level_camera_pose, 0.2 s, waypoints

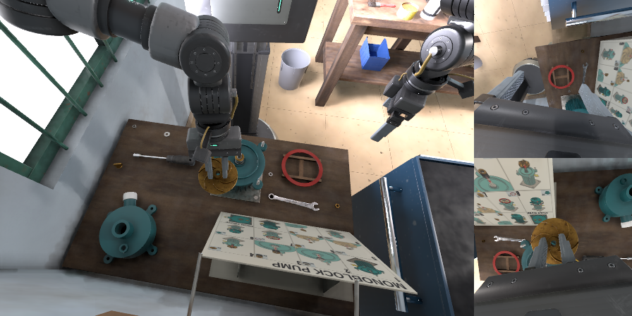R -40 510 214, 2 94 -35, -100 0 -6, 24. L 377 463 343, 0 100 0, -51 0 -86, 110. Base. Camera 758, 1 89 45, 100 -1 0
R490627304502594465400500494024 L594616336500600500449500414110 B500500500

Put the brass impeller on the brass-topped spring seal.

R498628316501594466400500495000
